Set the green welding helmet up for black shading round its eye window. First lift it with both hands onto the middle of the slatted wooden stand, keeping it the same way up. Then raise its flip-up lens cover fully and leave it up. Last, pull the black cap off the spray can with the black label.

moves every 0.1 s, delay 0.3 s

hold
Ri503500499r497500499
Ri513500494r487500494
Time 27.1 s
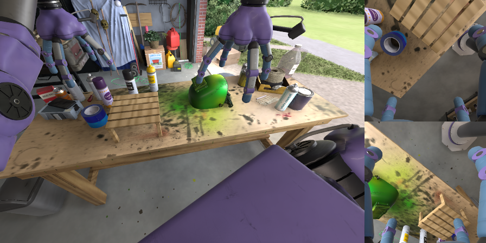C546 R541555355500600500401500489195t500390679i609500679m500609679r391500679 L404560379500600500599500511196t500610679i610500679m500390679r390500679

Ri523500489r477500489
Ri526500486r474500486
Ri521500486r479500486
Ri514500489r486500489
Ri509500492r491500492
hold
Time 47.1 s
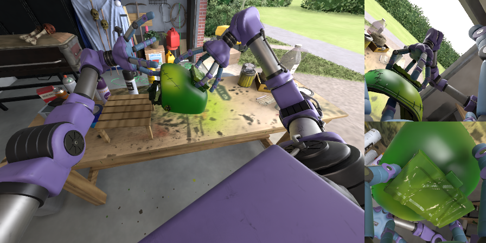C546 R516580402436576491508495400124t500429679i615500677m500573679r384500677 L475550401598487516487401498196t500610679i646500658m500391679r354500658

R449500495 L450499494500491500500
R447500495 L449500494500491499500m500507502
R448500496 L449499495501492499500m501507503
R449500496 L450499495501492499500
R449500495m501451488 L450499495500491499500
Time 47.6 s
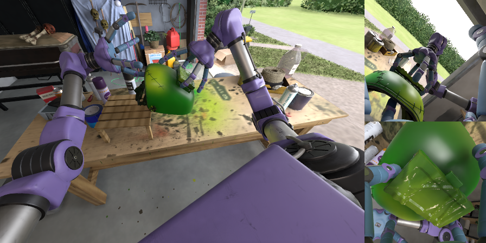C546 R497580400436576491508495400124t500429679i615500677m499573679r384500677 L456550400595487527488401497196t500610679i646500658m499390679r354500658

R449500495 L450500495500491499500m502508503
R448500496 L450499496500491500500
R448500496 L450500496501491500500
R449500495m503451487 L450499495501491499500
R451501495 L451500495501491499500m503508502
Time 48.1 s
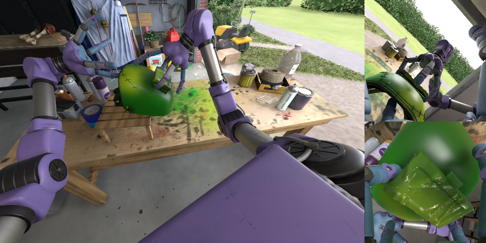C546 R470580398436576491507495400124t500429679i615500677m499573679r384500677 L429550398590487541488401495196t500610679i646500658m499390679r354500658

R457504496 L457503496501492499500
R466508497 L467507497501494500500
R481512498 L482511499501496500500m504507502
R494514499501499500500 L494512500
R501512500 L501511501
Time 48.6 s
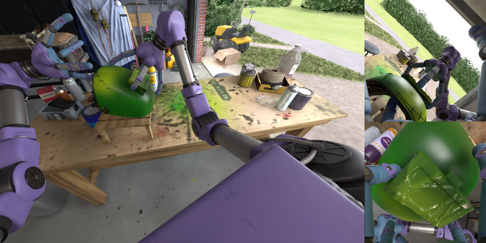C546 R445581396436576491507495400124t500429679i615500677m498573679r384500677 L404550396583487554489401493196t500610679i646500658m499391679r354500658

R501509500 L501508501
R498505500m505451488 L499507501499500502500m504507503
R495505499 L498509502498500504500
R493505499 L497511503497500505500
R492505499 L496513503497500506500
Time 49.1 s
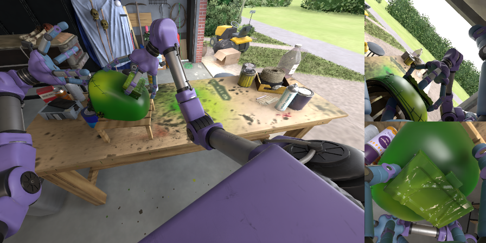C546 R439586396436576492507495400124t500429679i615500677m498573679r384500677 L398556395581487557489401493196t500610679i646500658m499391679r354500658

R492505500 L497513503497500505500
R493505500m501451487 L498513502497500505500
R495504500 L498512502498500504500
R496503500 L499508502499500503500
L499505501m501504501
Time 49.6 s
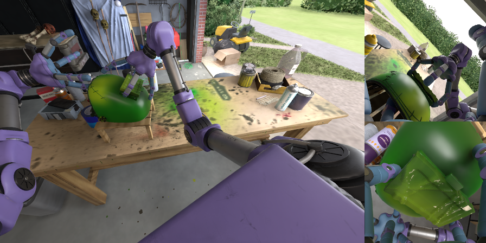C546 R436588395436576492507496400125t500429679i615500677m501573679r384500677 L397563396582497557497400499196t500610679i646500658m501391679r354500658

R499502500m497451488
Lm499499499
R500502500 Lm499498499
Lm498496499
Rt500519497m499474497 L497500500m498496499
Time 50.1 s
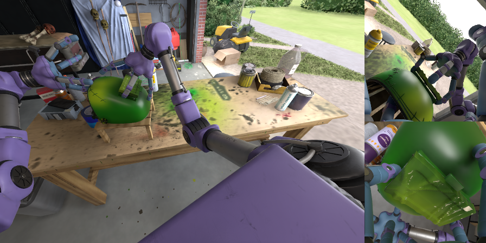C546 R434589395436577493507497400125t500429679i615500677m503573679r384500677 L396567397582502557501400501195t500610679i646500658m503396681r354500658

Rt500501500m501500500 L492499498m499496499
Rt500498500m500502500 L485498497
Rt500496500m500504500 L478497496499501501500
Rt500489501i509500496m499513500r491500496 L477491495
R500502500t500483501i519500490m498514500r481500490 L480482495
Rt500481500i520500488m498509500r481500489 L487475495
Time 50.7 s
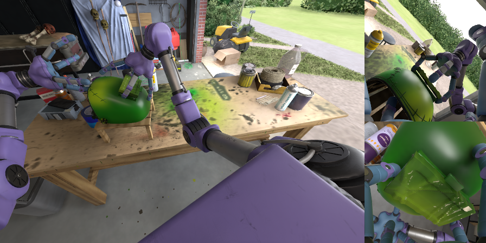C546 R434589395436576492508497400129t500426679i615500677m502575679r384500677 L393566396582502557501400501196t500610679i646500658m500391679r354500658

Rt500492499i516500489r485500490 L495467497500500501500
Rt500502499i513500490r489500492 L505470498
Rt500506500i509500493r490500492 L516479499
Rt500504500i506500495 L524490500
R503500500501500502500 L531496501
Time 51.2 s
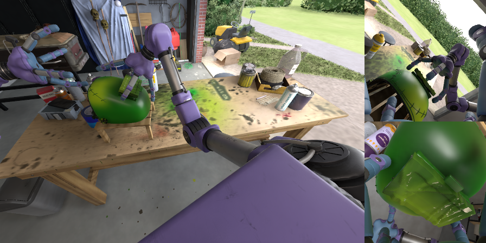C546 R434590395436576492508496400162t500406679i636500666m500588679r365500666 L384556394583503556502400502196t500610679i646500658m500391679r354500658

R508500500501500505500r498500498 L534499500
R514500500502500507500i501500499 L532504500
R517500500503501509500 L526507500
R518502500502501507500r497500497 L516509500
R516504500 L507510500500501500500
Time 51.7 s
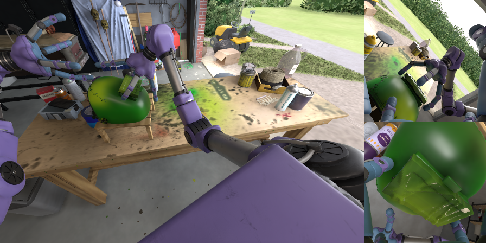C546 R435590395434575492508497400156t500412679i645500658m500588679r355500659 L397550394582504557503400502196t500610679i646500658m500391679r354500658

R512504500 L501510500
R509503500 L500509500
R506502500 Lm499493497
Lm499490496
Lm499487495
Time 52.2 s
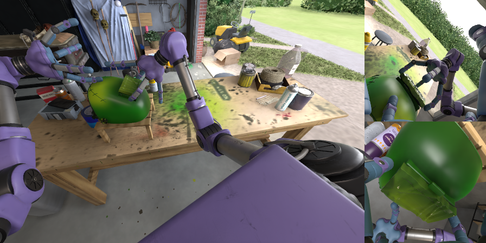C546 R443590395427569495507500400156t500412679i646500657m500588679r356500660 L404554394583504556503400502195t500610679i646500658m501396681r354500658

Lm499485494
Lm499483494
Rt500510500m500490500r498500498 L500504501m498482493
R500500501t500512500m500489500 Lm498481493
Rm500489500 Lm498480492
Rt500505500m500489500r497500497 Lm498479491
R500501500500500501500t500503500m500496500 Lm499478491
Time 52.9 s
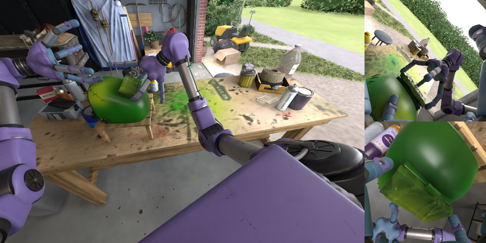C546 R445591395427569495507500400152t500414679i646500657m500586679r357500660 L405554394583504556503400501193t500610679i646500658m501398681r354500658

Rt500491500m500496500 Lm499477490
R500501500500500500500t500497500 Lm499476489
Rt500505500i496500503m500489499r498500499 Lm498475489
Rt500514499i493500506m500482498r502500502
Rt500513499i492500506m500480497r507500505 Lm498474488
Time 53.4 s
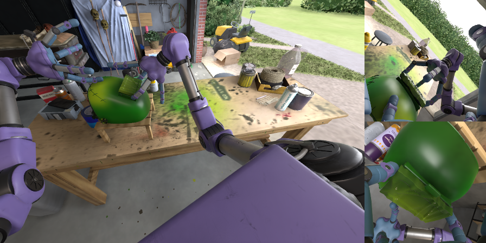C546 R445591396427568495507500400131t500422679i646500657m500573679r358500661 L405554394583503556503400501195t500610679i646500658m500396681r354500658

R500500501t500513499i492500506m500478497r508500506 Lm498474487
Rt500513499i492500506r508500506 Lm498473487
R501497501i492500505r508500505 Lm498472486
R502491501i492500505r508500505 Lm498472486
R503484501i492500505r508500505 Lm498471486
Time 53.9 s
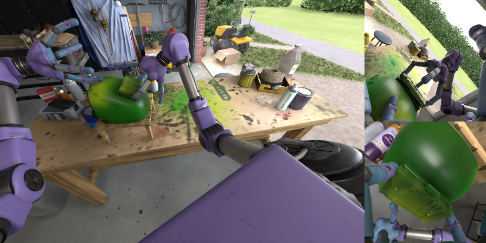C546 R445591395427568495507500400126t500424679i637500664m500570679r363500665 L405553394583503556503400501196t500610679i646500658m500395681r354500658

R502477501i493500504m499478497r508500505 Lm498470485
R499473501500500501500i493500504m498478497r508500505
R494472500i493500504r506500503 Lm498470484
R489474500
R485476500500500501500i494500503 Lm498469484
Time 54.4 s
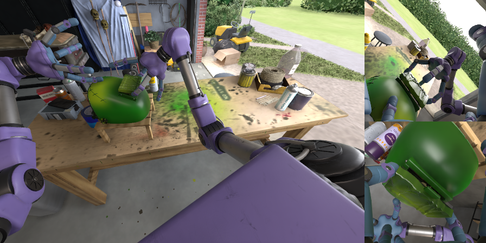C546 R446585396427568495507500400126t500425679i626500672m502570679r375500673 L405553394583503556503400501196t500610679i646500658m500393680r354500658

R481480499r502500501
R479484499 Lm498469483
R479488499 Lm498469483
R482492500
R486496500 Lm498468482
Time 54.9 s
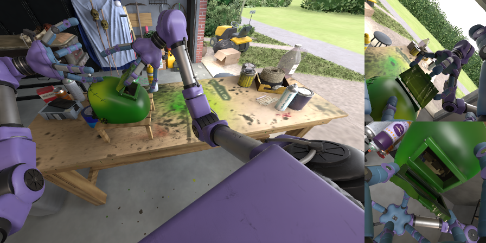C546 R440572395426568494507500400126t500425679i617500676m501570679r381500676 L405553394583503556503400500196t500610679i646500658m500392680r354500658

R490497500500500501500
R493498500 Lm497467482
Lm497467482
hold
hold
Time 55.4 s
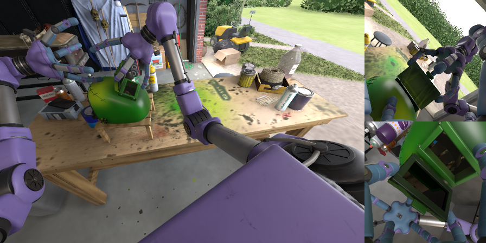C546 R433568395427568494507499400126t500425679i616500677m501570679r383500677 L405553394583503556503400500196t500610679i646500658m501392680r354500658

Rt500510499m498482498r501500500 L500510501t500494500m497484491
Rt500504500m499493500 L500509501t500487500m498506498
Rt500499500m500501500r499500500 L500507501t500488500m499509499
Rt500497500m500503500r499500500 L500502501t500490500m499510499
Rt500495501m500505500 L500496500t500494500m500512500
Rt500486501i513500493m499517500r488500493 L500493500t500495500m500512500
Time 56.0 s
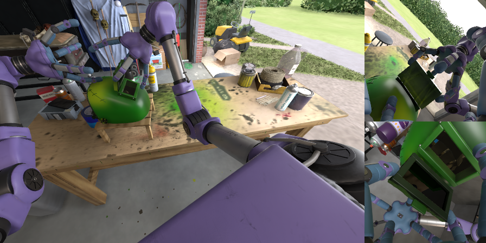C546 R432568395426567494507499400127t500424679i616500677m501571679r384500677 L404553394583504556504400501189t500604679i646500658m501395679r354500658

Rt500487500i520500489m499515500r484500490 L499490500t500495500m500513500
R502500501t500492499i520500488m499510500r483500490 L497486499t500494500m500512500
R512496503t500500499i517500488r484500489 L492480495t500493500m500513500
R522492504t500504500i511500491r488500490 L488475492t500493500m500513500
R528490505t500503500i508500494 L488476492t500492500m500512500
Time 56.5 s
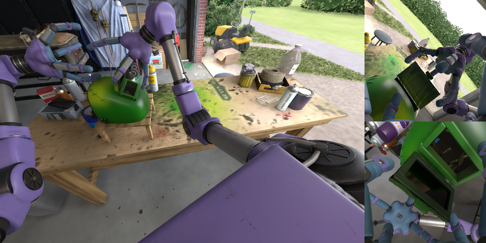C546 R432568394426567494507500400154t500411680i627500671m501585679r373500672 L405552394583504556503400502158t500591679i646500658m500413679r354500658

R527491505r495500496 L491482494t500492500m500512500
R517495504i502500499 L495491497t500492500m500512500
Rr495500496 Lt500491500m500512500
R500500500r495500496 Lt500492500m500505500
Ri501500499r497500497 Lt500489500m500505500
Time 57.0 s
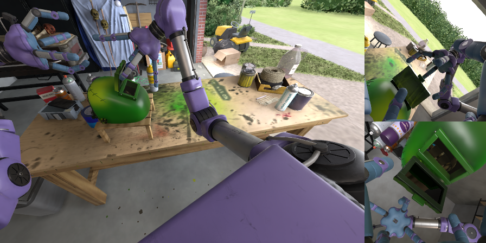C546 R442565397426567495507500400155t500413679i646500658m500588679r360500663 L400541391583504556503400502128t500579679i646500658m500432679r354500658

Ri502500498 Lt500488500
Rr498500498 Lt500488500
Lt500497499i499500500m500508499r501500501
Lt500488497i496500503m500521495r504500504
R500504504501499500500t500510500i502500498m500490500r498500498 L500499500500500502500t500495499i500500499m500505499r501500500
